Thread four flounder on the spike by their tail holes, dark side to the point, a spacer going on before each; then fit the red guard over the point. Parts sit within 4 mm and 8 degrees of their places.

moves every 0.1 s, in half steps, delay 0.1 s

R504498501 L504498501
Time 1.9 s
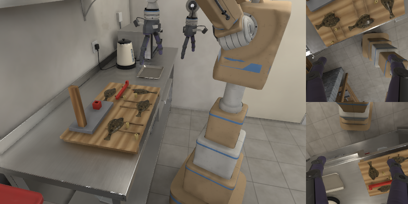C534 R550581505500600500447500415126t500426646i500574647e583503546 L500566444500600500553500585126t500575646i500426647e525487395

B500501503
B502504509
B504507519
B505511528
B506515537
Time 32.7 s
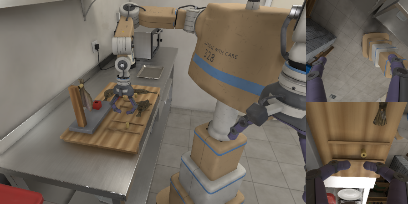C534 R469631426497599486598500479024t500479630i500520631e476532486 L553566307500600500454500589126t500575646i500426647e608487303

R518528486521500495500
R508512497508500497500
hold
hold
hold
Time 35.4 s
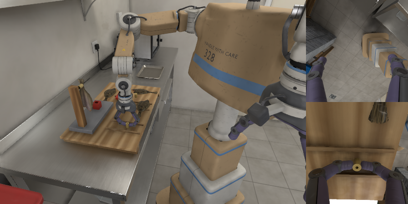C534 R472645423500600500598500479012t500486631i500514632e477541466 L553566308500600500454500589126t500575646i500426647e608487303

Rt500504498i500493497
Ri500495498
hold
hold
R501492501
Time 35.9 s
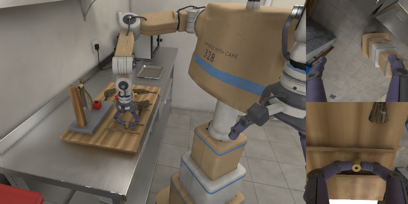C534 R472645423500600500598500479011t500485630i500512630e477541466 L553566308500600500454500589126t500575646i500426647e608487303

R500484503499500501500
R499470507490500502500
R495456512480500504500
R486440525464500508500
R476430535444500511500
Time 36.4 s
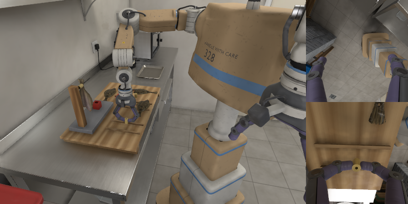C534 R471638424497599490598500479011t500485630i500512630e476537473 L553566307500600500454500589126t500575646i500426647e608487303

R466426550428500514500e538496712
R455426559419500516500e575516718
R444428568413500519500
R432428576412502520500
R426434576416502521500
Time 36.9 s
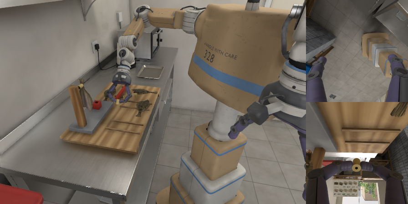C534 R461620435487575435598499479011t500485630i500512630e490538525 L553566308500600500454500589126t500575646i500426647e608488303

R422440575420502520500
R427444569430500518500
R434448562443498516500
R440452551454498512500
R451460537468498509500
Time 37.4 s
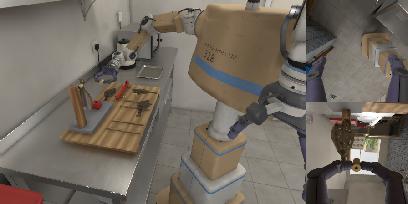C534 R438601454479513403598500478011t500485630i500512630e497551532 L553566308500600500454500589126t500575646i500426647e608488303

R459470525479500505500
R474482511
R486490504
R497494497
hold
